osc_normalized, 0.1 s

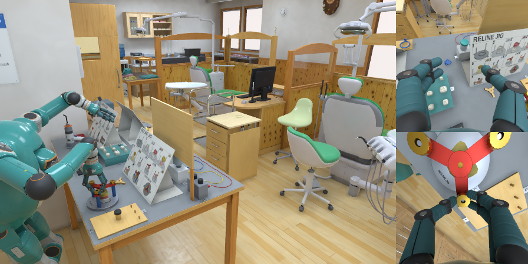R 392 -223 100, 2 -1 -100, 97 -24 2, 17, tips 0 -17 145, 12 16 147, -12 18 147. L 484 215 314, 82 -5 -57, -3 -100 5, 73, tips 0 46 145, 12 -45 147, -12 -44 147. Base. Camera 549 -1422 801, 26 90 -35, 96 -28 -1

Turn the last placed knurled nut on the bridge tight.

[0.001, 0.002, 0.000, 0.006, 0.000, -0.328, 0.96, 0.000, 0.000, 0.000, 0.000, 0.000, 0.000, 0.000, 0.000, 0.000, 0.000, 0.000, 0.000, 0.000, 0.000, 0.000, -0.17, 0.000, 0.000, 0.000, 0.000, 0.000, 0.000, 0.000, 0.000, 0.000, 0.000, 0.000, 0.000]
